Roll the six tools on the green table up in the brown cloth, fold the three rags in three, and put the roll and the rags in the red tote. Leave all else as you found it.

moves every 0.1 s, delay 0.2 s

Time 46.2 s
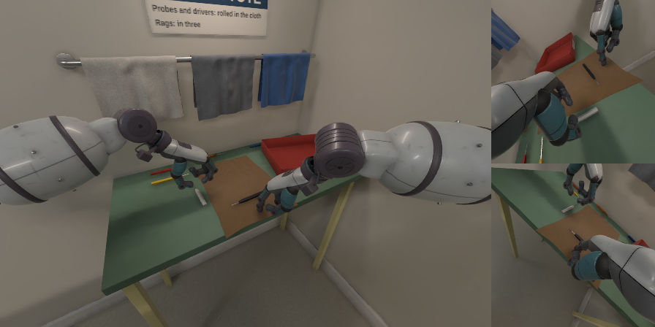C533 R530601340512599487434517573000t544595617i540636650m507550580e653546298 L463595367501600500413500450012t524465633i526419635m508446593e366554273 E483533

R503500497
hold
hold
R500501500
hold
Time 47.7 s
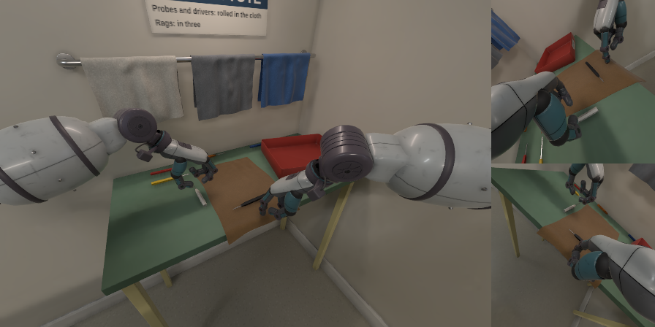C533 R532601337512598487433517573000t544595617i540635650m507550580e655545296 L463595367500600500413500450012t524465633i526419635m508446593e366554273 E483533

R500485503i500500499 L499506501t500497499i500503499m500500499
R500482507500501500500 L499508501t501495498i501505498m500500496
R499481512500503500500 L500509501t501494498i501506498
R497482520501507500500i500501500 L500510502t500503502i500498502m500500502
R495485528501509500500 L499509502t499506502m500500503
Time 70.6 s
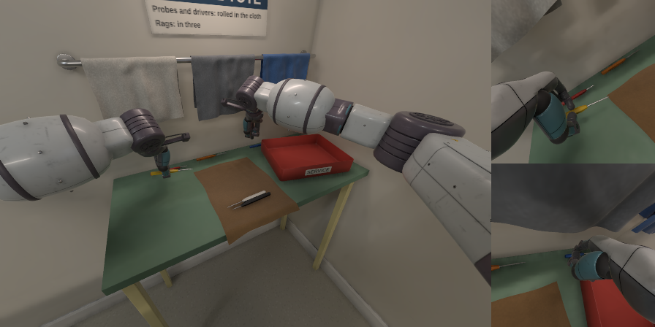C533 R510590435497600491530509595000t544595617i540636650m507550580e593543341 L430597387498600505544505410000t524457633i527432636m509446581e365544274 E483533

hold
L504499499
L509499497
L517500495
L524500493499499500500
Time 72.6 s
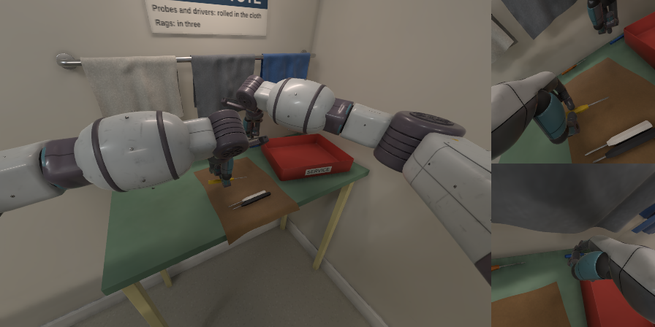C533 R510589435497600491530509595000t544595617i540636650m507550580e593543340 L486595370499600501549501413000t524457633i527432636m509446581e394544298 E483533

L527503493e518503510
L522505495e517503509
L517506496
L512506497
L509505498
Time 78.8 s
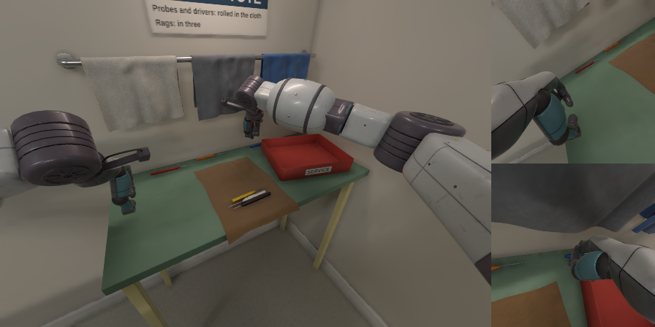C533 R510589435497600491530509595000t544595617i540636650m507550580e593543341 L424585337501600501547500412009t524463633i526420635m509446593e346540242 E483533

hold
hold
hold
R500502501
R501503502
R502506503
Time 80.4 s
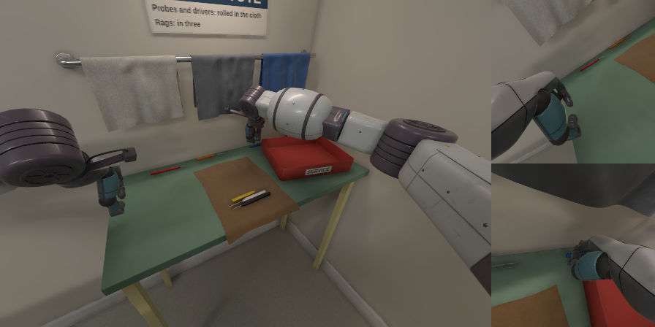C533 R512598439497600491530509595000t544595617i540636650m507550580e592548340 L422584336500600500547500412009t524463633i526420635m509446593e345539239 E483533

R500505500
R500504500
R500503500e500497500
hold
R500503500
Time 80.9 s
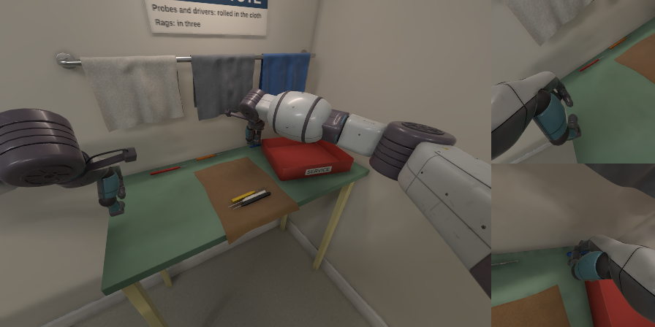C533 R512600439497600492530509595000t544595617i540636650m507550580e592549340 L422584336500600500547500412009t524463633i526420635m509446593e345539239 E483533

Ri500499500
hold
R500502500
Ri500499501
hold
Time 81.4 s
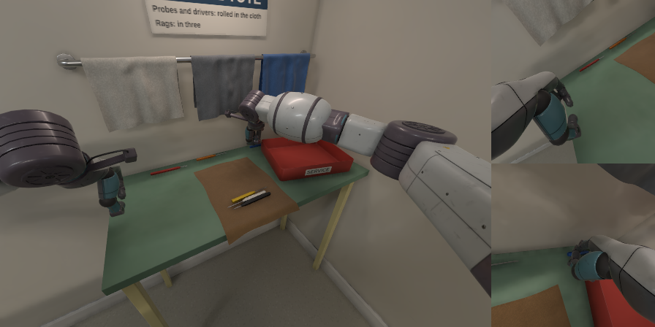C533 R512601439498600492530508595000t544595617i540637649m507550580e592548340 L422585336500600500547500412009t524463633i526420635m509446593e345539239 E483533

R499502499
R498502499i500498501
R496502498
R493502497
R491502495
R491502494
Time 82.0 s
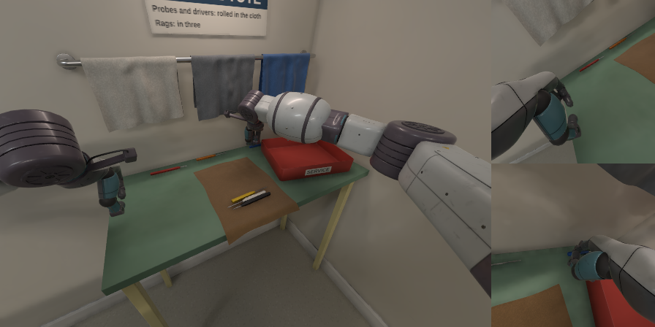C533 R511601438497600492530508595000t544595617i540637650m507550580e592548341 L422585336500600500547500412009t524463633i526420635m509446593e344539239 E483533

R491502494
R491502494
R490502494i501497500
R490502494
R490502494
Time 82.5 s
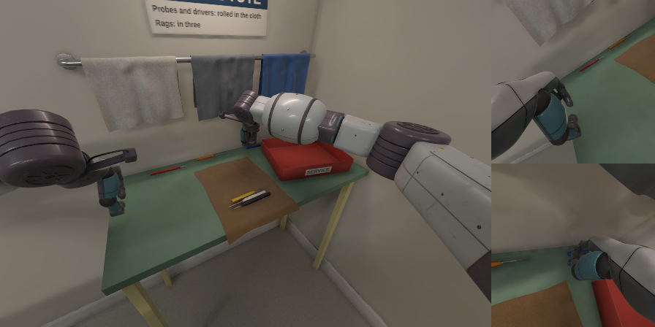C533 R506601435497600493530508595000t544595617i540637649m507550580e590549341 L422585336500600500547500412009t524463633i526420635m509446593e345539239 E483533

R491501494i500497501
R492501493i500496502
R492502493i500496502
R491502492
R491502492i500497501e497497501
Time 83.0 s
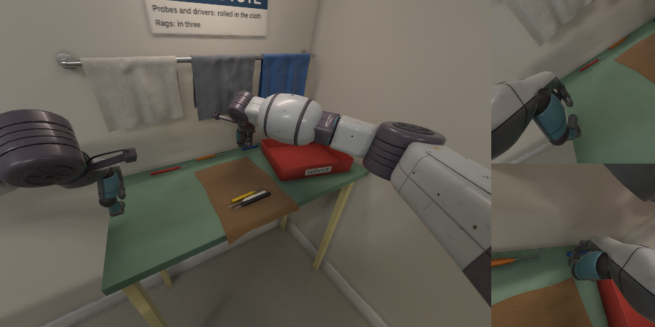C533 R502601432497600492530508595000t544595617i540636649m507550580e588549342 L422585336500600500547500412009t524463633i526420635m509446593e345539239 E483533

R493502494
R495502495
R496502496
Ri500498501
hold
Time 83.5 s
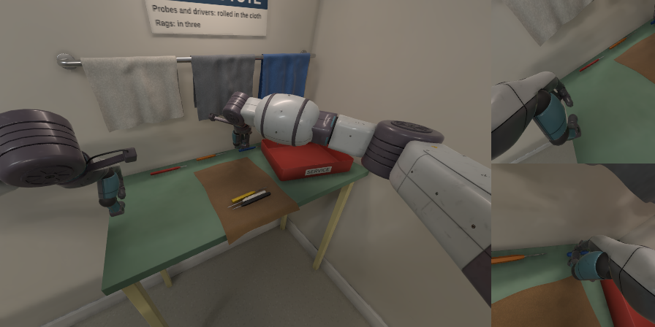C533 R498600429497600493530508595000t544595617i540635650m507550580e587548342 L422585336500600500547500412009t524463633i526420635m509446593e345539239 E483533

hold
R500502500
Ri499498501
hold
R500502499
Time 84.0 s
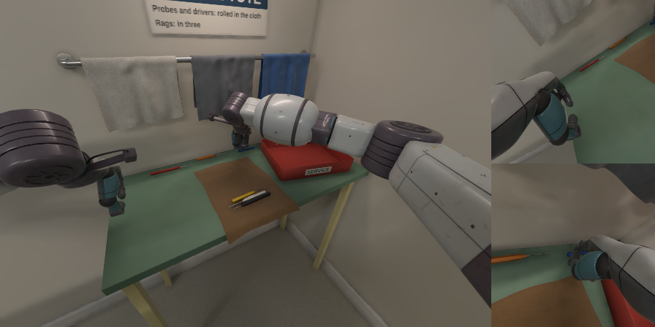C533 R498600429497600492530508595000t544595617i540636650m507550580e587548342 L422585336500600500547500412009t524463633i526420635m509446593e345539239 E483533

R500502498
R499502496499499500500i500498501
R499502494499497500500
R498502492500496500500
R497503491500496500500i500498500
R496503489499496499500
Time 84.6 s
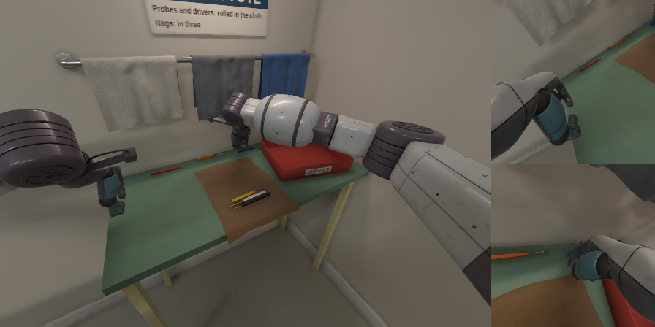C533 R498601427498600493527508596000t544595617i540636650m507550580e588549342 L422585336500600500547500412009t524463633i526420635m509446593e345539239 E483533

R497502489499496499500
R497502489500496500500
R497502490500496500500
R497502490499496500500i501498501
R496502490499496500500
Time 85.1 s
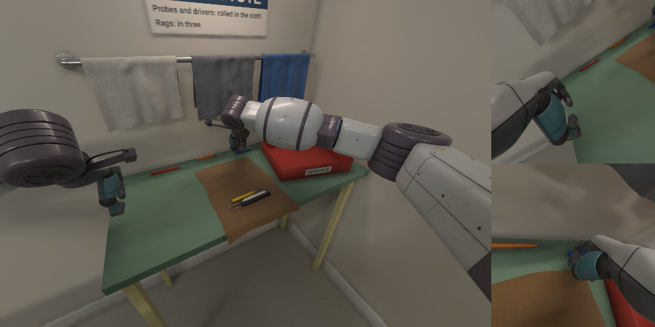C533 R496601421499600495520505598000t544595617i540636649m507550580e592550340 L422585336500600500547500412009t524463633i526420635m509446593e345539239 E483533

R497502490500496500500
R497502492500496500500i500496502
R498501494
R499501496
R499501498499499500500
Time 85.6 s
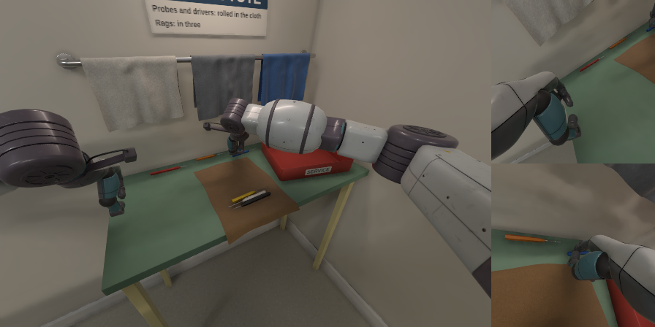C533 R494601417499600496514504599000t544595617i541637650m507550580e594550340 L422585336500600500547500412009t524463633i526420635m509446593e345539239 E483533

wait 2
R501502500i499498500
hold
R500501500
R500499500e499495501
R500496500i500498501
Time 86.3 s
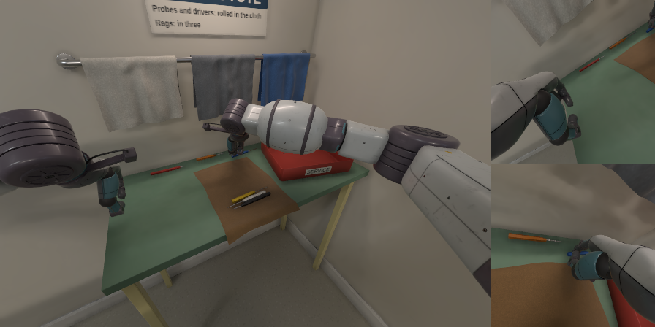C533 R494601416499600496513504599000t544595617i540636649m507550580e594550340 L422585336500600500547500412009t524463633i526420635m509446593e345539239 E483533

R500492500
R497490500499498500500i500501500
R494490500500496500500i500502499
R489493500502493500500
R485496500503491500500
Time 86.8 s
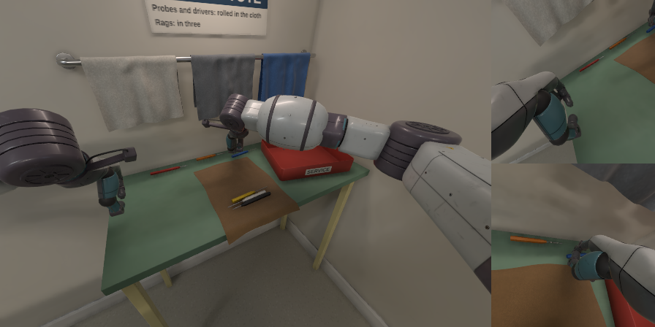C533 R493597416500600495510505599000t544595617i540635650m507550580e594548340 L422584336500600500547500412009t524463633i526420635m509446593e345539239 E483533

R481499500503488501500
R479501500503486501500
R479502500504485501500e497501501
R478501500504485501500e496500501
R479501500504486501500e498502500
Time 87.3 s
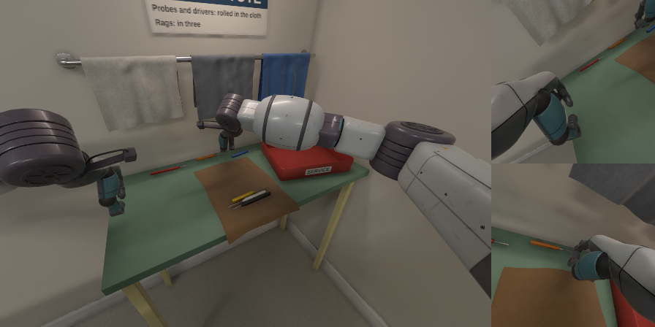C533 R484597416500600500491500600000t544595617i540636649m507550580e592548340 L422584336500600500547500412009t524463633i526420635m509446593e345539239 E483533

R479502500504486502500e498504500
R482504500504487501500
R484504501503490501500
R488505502502493501500
R491506502501496501500
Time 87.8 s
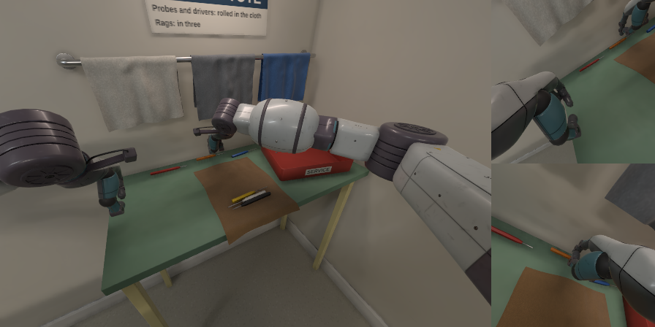C533 R473598417498600507465493594000t544595617i540636649m507550580e589550341 L422585336500600500547500412009t524463633i526420635m509446593e345539239 E483533

R495506502
R497505502500499501500
R498504502
hold
hold
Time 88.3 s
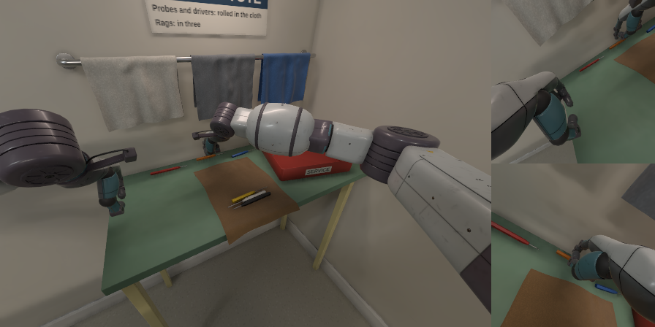C533 R470600418497600508461492592000t544595617i540636649m507550580e587551341 L422585336500600500547500412009t524463633i526420635m509446593e345539239 E483533

hold
R501501500
hold
R500503501
R500503502
R500505503
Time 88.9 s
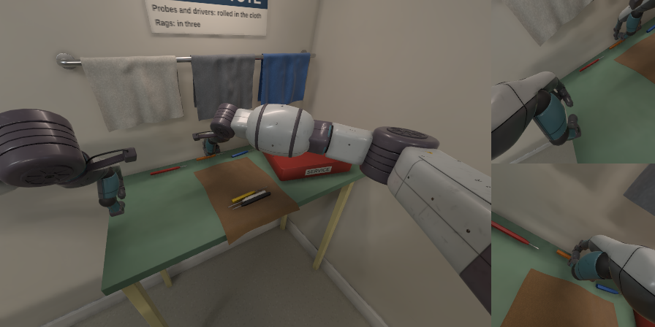C533 R470601418497600508462492592000t544595617i540636649m507550580e587552341 L422584336500600500547500412009t524463633i526420635m509446593e345539239 E483533

R501505503
R500505502
R500504501
R500504500
R501504499
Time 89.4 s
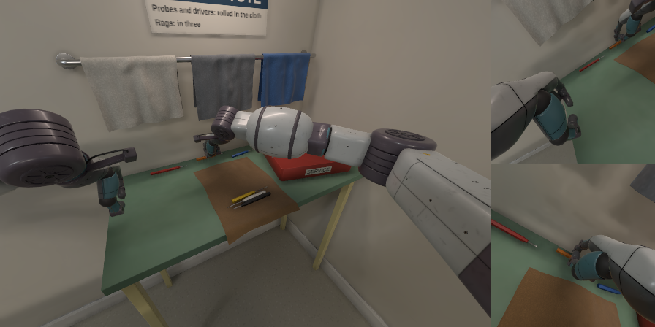C533 R470604419497600507462492592000t544595617i540636649m507550580e587553341 L422585336500600500547500412009t524463633i526420635m509446593e345539239 E483533

R501504498
R501504497
R501503497
R502502496
R503502495
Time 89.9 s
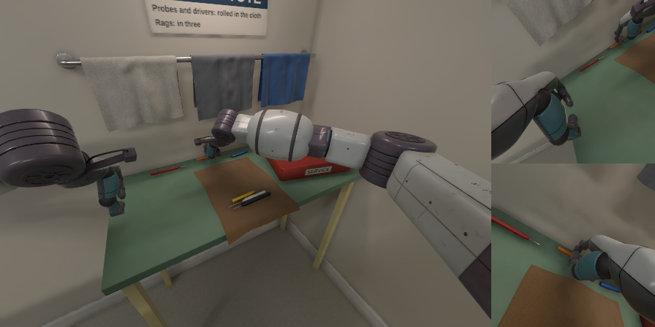C533 R470606418497600508461492592000t544595617i540636649m507550580e587554341 L422585336500600500547500412009t524463633i526420635m509446593e345539239 E483533

R503501494e505497499
R503501493
R503500493
R503500493
R503499493
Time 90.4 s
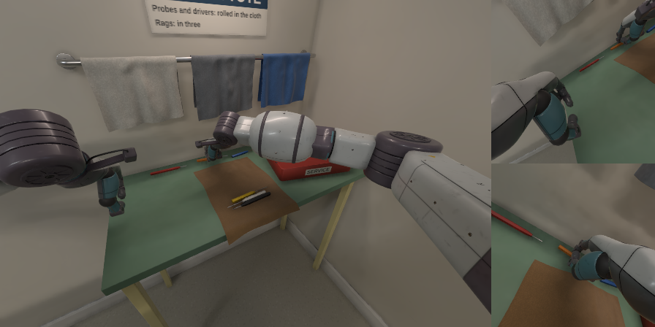C533 R472607415497600508462492592000t544595617i540636649m507550580e590554340 L422585336500600500547500412009t524463633i526420635m509446593e345539239 E483533

R504500493
R504500492
R503500492
R503500493
R503501494
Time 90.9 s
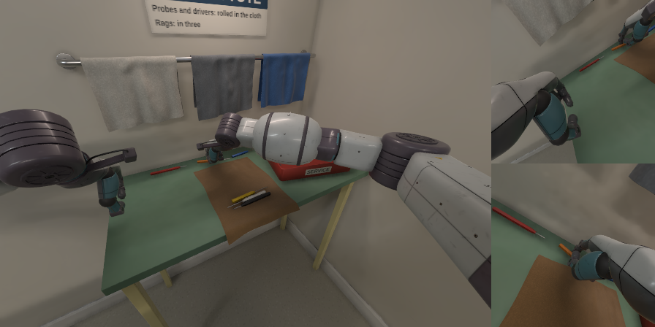C533 R474606411497600508462491592000t544595617i540636649m507550580e593554339 L422585336500600500547500412009t524463633i526420635m509446593e345539239 E483533

R502500495
R501500497
R501500499
hold
hold
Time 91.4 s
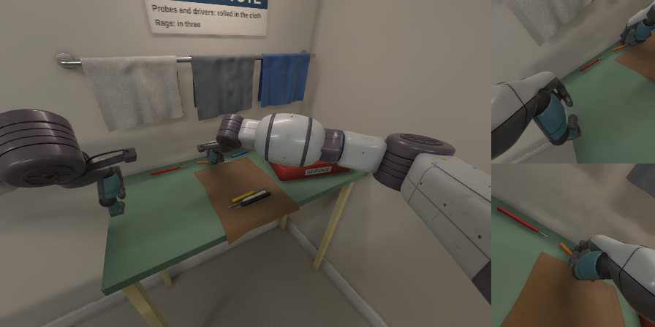C533 R475606409497600508462492592000t544595617i540636649m507550580e595555339 L422585336500600500547500412009t524463633i526420635m509446593e345539239 E483533

hold
R499498500
R499496500
R499494501
R498492501
R495490501500499500500e497492502
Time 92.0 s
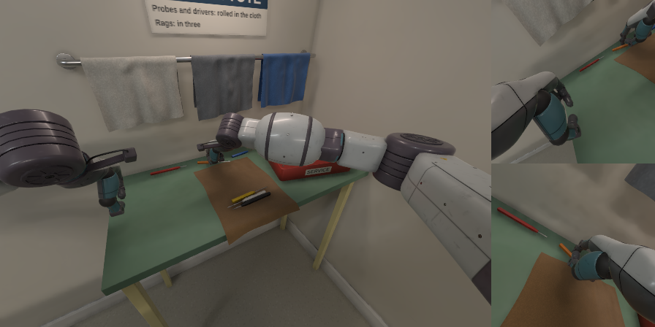C533 R475605409497600508461492592000t544595617i540636649m507550580e595554339 L422585336500600500547500412009t524463633i526420635m509446593e345539239 E483533

R491489500500498500500
R485490498500496500500
R478492495500494500500
R472495493500492500500
R468497491500491500500e478497506
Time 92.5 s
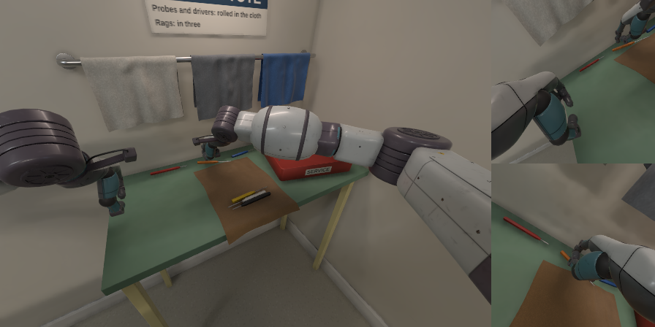C533 R470600409496600507458492590000t544595617i540636649m507550580e592552340 L422584336500600500547500412009t524463633i526420635m509446593e345539239 E483533

R466498490500490500500e479498505
R466497490501490500500e478498505
R466497490500490500500e477500504
R467498491500491500500e476500504
R469499491500492501500e479500503
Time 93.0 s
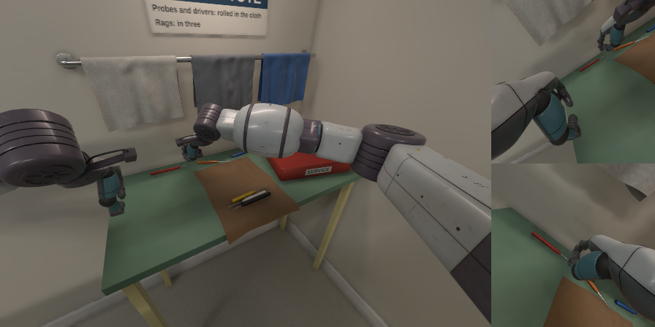C533 R451599404496600507441492581000t544595617i540636649m507550580e578551343 L422585336500600500547500412009t524463633i526420635m509446593e345539239 E483533

R472501492500493501500
R478503494500495501500
R483506495500497500500
R488508496
R492508497
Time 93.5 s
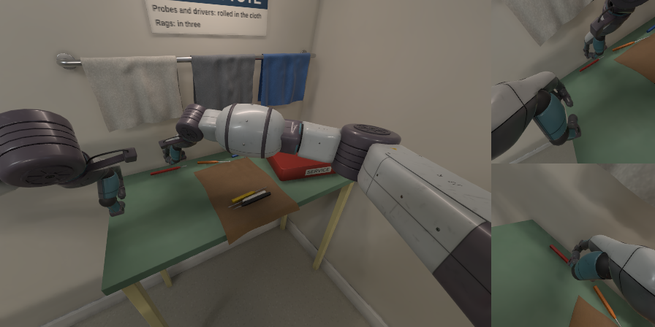C533 R439599401495600506433492574000t544595617i540636649m507550580e570551345 L422585336500600500547500412009t524463633i526420635m509446593e345539239 E483533

R495509498
R497509499
R499509499
R501509498
R502506497
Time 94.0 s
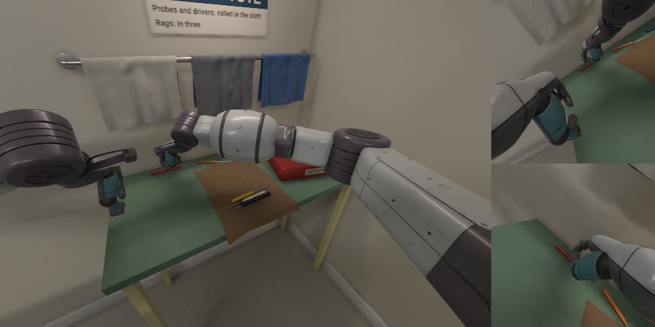C533 R435604399495600506433492574000t544595617i540636649m507550580e566554345 L422585336500600500547500412009t524463633i526420635m509446593e345539239 E483533

R502504496
R503502494e506498500
R504501493
R504499493
R504500493500499500500
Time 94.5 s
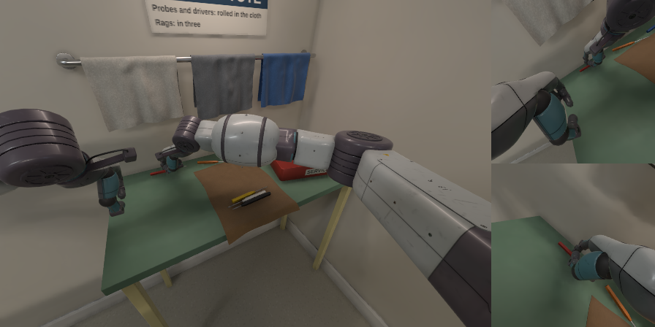C533 R436606397495600506433492574000t544595617i540636649m507550580e568555344 L422584336500600500547500412009t524463633i526420635m509446593e345539239 E483533

R504501493
R504500493
R503500492
R503500493
R503500495
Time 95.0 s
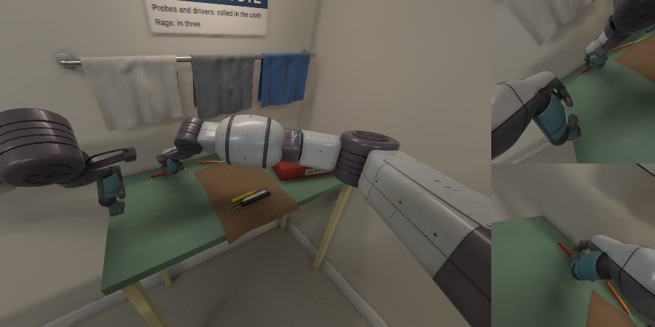C533 R438606393494600506432492573000t544595617i540636649m507550580e571555344 L422584336500600500547500412009t524463633i526420635m509446593e345539239 E483533

R503500496
hold
R501500499
hold
hold
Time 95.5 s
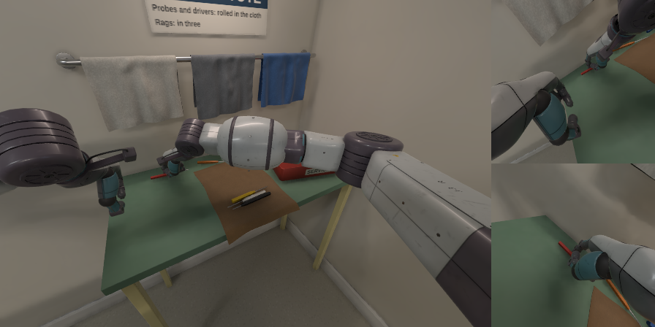C533 R439606391495600506432492573000t544595617i540636649m507550580e573555344 L422584336500600500547500412009t524463633i526420635m509446593e345539239 E483533

hold
R499498500
R499495501
R499491502
R501488503
R505486507500501500500e504490500
R512487512e508489500
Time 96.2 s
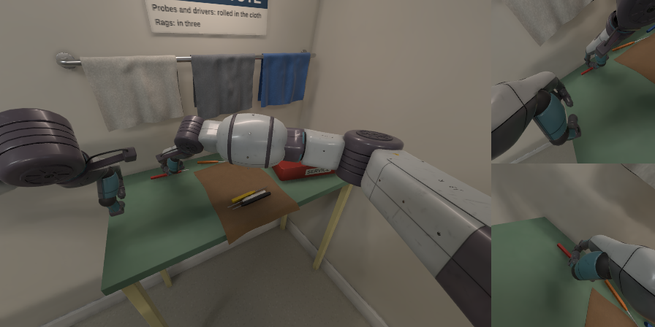C533 R439603392494600506432492573000t544595617i540636649m507550580e573554344 L422584336500600500547500412009t524463633i526420635m509446593e345539239 E483533

R522489517500502500500
R530492521500503500500
R537493527500503501500
R541495529500503501500e528495495
R543496530500503500500
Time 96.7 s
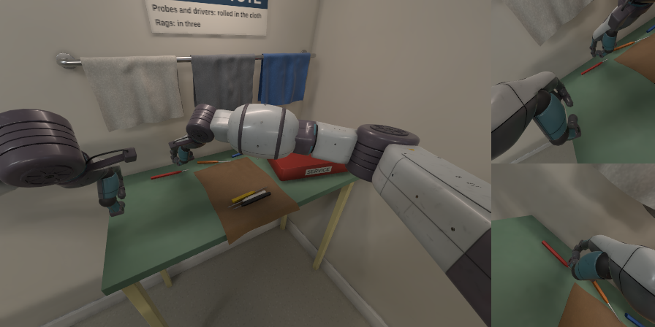C533 R451597401494600507435491576000t544595617i540636649m507550580e581551343 L422585336500600500547500412009t524463633i526420635m509446593e345539239 E483533

R543495530501504500500
R543496530500504500500
R543496530500504500500e524496493
R543495530500503500500e522494493
R543495530501503500500e521496493
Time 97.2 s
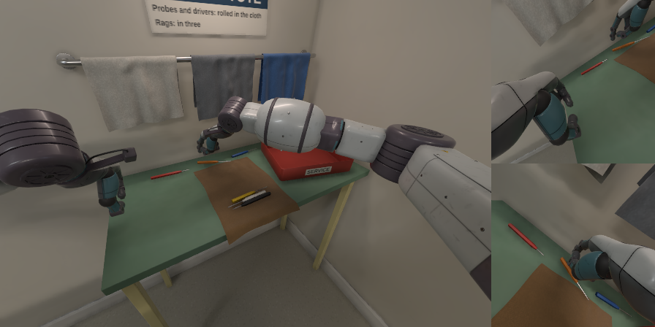C533 R474595417494600507440491580000t544595617i540636649m507550580e595549339 L422584336500600500547500412009t524463633i526420635m509446593e345539239 E483533

R542495529501504500500e519498493
R541497529500504500500e516498494
R535497525500503500500e514498494
R528497520500502500500e510498496
R518498513
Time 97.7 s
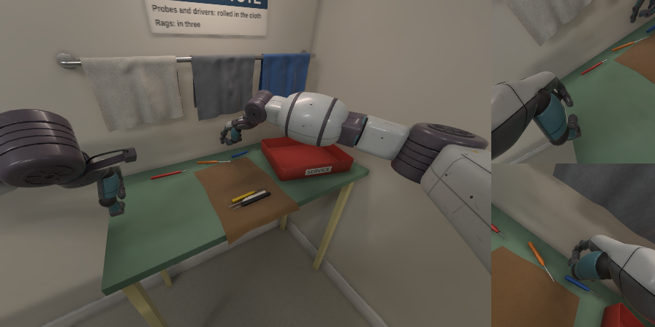C533 R495593431494600508445490583000t544595617i540636649m507550580e604548336 L422585336500600500547500412009t524463633i526420635m509446593e345539239 E483533

R511498508501501500500
hold
R501500500
hold
hold
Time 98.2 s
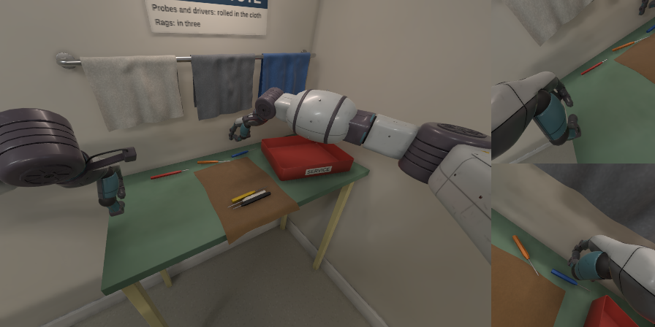C533 R501592435494599509446490584000t544595617i540636649m507550580e606548335 L422584336500600500547500412009t524463633i526420635m509446593e345539239 E483533

hold
Rt500492509i497499501m500500501
Rt496468528i491498502m501501504
Rt488423538i490495504m501502508
Rt483411525i488494503m501502508
Rt483434507i491495502m501502507
Rt488461494i493497500m500502505
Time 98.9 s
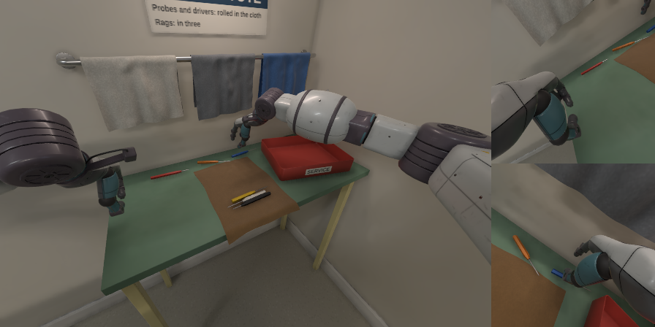C533 R501592435494599509446490584030t537542655i530633652m508552586e606548335 L422584336500600500547500412009t524463633i526420635m509446593e345539239 E483533

hold
hold
Ri500501500
hold
Rt500499500
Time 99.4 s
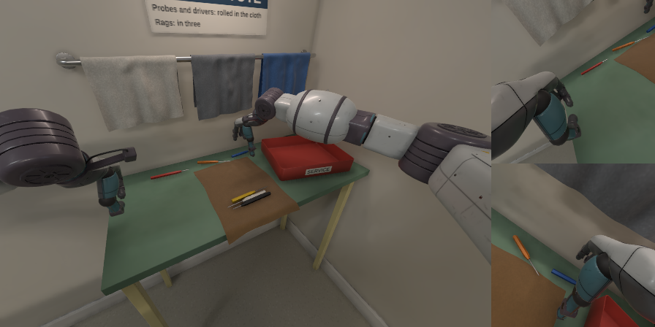C533 R501592435494599509446490584084t522487652i521629653m508554592e606548335 L422584336500600500547500412009t524463633i526420635m509446593e345539239 E483533

hold
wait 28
Rt500503501 L500500501
Rt500510502i500496501 L500501504
R500500501t500513502i500493502 L500501508
R500501501t500513501i500491502 L500502515500501500500
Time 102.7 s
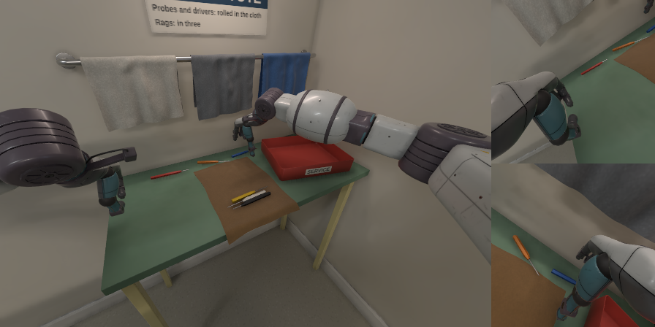C533 R501592435494599509446490584081t522490653i522628653m508554592e606548335 L422584336500600500547500412009t524463633i526420635m509446593e345539240 E483533

R500501501t500511500i500490501 L501503521501501500500
R499501501t500510500i500490500 L500504527501501501500e507500516
R499501502t500509499i500490499 L500504531501501501500e508500518
Rt500509496i500491500 L501503533502501501500e509501519
R500502501t501510489i500490496 L501504533502501501500e509503519
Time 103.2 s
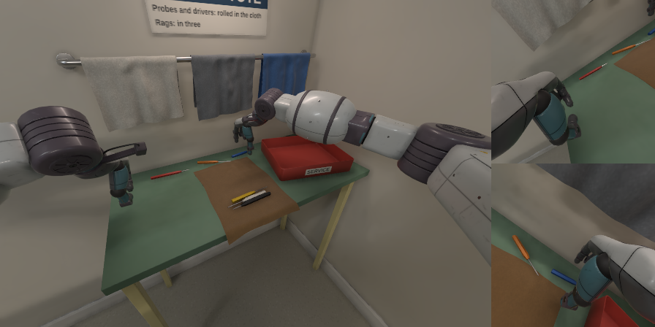C533 R500593436494599509446489584054t522509653i522612655m508554592e605548336 L422586348499600501546501411009t524463633i526420635m509446593e348540247 E483533

R500501501500499500500t502511482i501490490 L501504533502501501500e510503520
R500501502t502508484i502490485 L501504533502502500500e509503517
R500501502t501506491i502492485 L501504533
R499500501t500507497i502492491 L500503533502501501500
R499502501t500509499i502491496 L501505532502501501500
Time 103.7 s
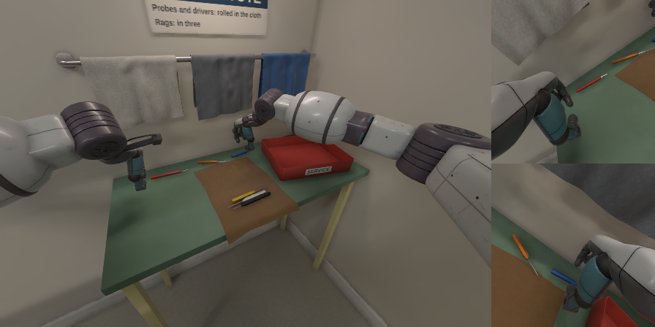C533 R500593436494599509445490583029t524524634i524594639m508554592e605548336 L422588365499600503543503410009t524463633i526420635m509446593e353541257 E483533

Rt500508500i501490500 L500505532502501501500e511502517
R500501502500499500500i500495500 L500505532502501501500e512501518
R500501501t500500501i500495500 L501504531502501501500e512502517
R499501501t500499500 L501505527502501500500e510504513
R499500501t500501500 L501506524502501500500e509504511
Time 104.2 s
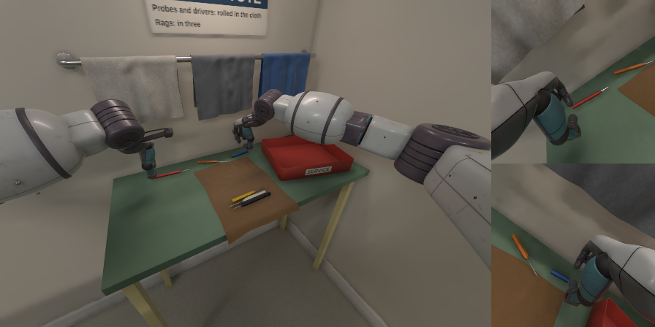C533 R500594437494599508445490583014t524534634i526582635m508554592e604548336 L423590382497600505542505409009t524463633i526420635m509446593e360542267 E483533

R499501501t500500499 L500508519e508504510
R499501501500499500500t500501499i500497499m500500499 L500508516
R499501502t500501500i500500501m500500501 L500508515
Ri500499500 L500509514
R499501501t500502500i500501500 L500509511
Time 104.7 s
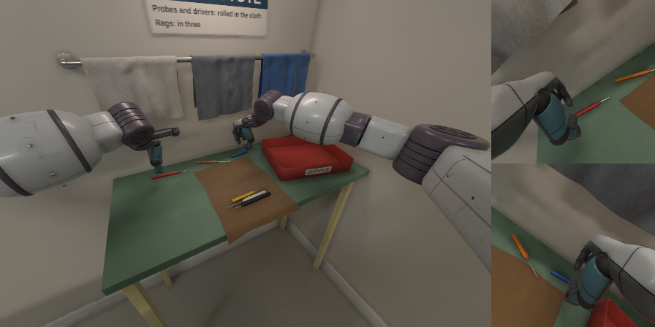C533 R500594438494599508444490582011t524535633i526579635m508554592e603549336 L423594393497600506541506409009t524463633i526420635m509446593e365545273 E483533

R499502501 L500509509
R499502501t500501500 L501509506
R500502502 L500510503
R500503502500499500500 L500509501
R499505502 L500508500
